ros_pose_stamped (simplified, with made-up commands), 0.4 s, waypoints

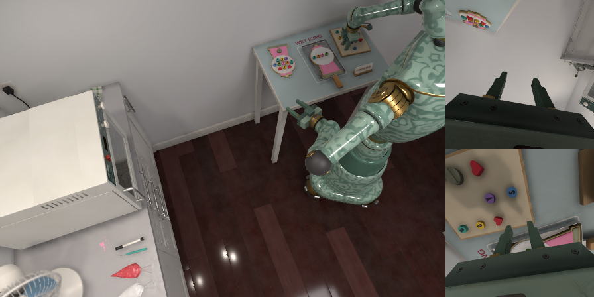R 424 -285 56, 1 0 -100, -80 60 -1, 32. L 365 278 171, 97 -13 -19, 13 99 0, 52. Base. Camera 0 1020 1428, 34 -26 -91, -73 -68 -8
right_pose: {position: {x: 0.4241, y: -0.2855, z: 0.0555}, orientation: {x: -0.445, y: 0.896, z: -0.002, w: 0.003}}
right_gripper: {position: 0.0315}
left_pose: {position: {x: 0.3652, y: 0.2784, z: 0.1713}, orientation: {x: 0.050, y: 0.771, z: -0.041, w: 0.634}}
left_gripper: {position: 0.0519}
base: {forward: 0.0000, left: 0.0000, turn_left: 0.000}

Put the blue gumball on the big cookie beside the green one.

right_pose: {position: {x: 0.3841, y: -0.3422, z: 0.0427}, orientation: {x: -0.429, y: 0.903, z: 0.002, w: 0.002}}
left_pose: {position: {x: 0.3650, y: 0.2784, z: 0.1714}, orientation: {x: 0.050, y: 0.771, z: -0.041, w: 0.633}}
base: {forward: 0.0001, left: 0.0000, turn_left: 0.000}
